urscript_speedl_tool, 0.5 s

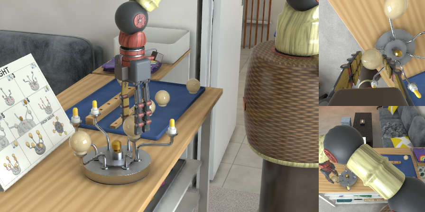R -65 550 1294, 1 100 -1, -66 1 75, 54. Base. Camera 1602, 0 36 93, 100 0 0

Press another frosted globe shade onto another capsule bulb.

speedl(in_tool([-0.001, -0.001, -0.015, 0.00, 0.01, 0.00]), a=5)
rq_move(115)
set_base([0.000, 0.000, 0.000])
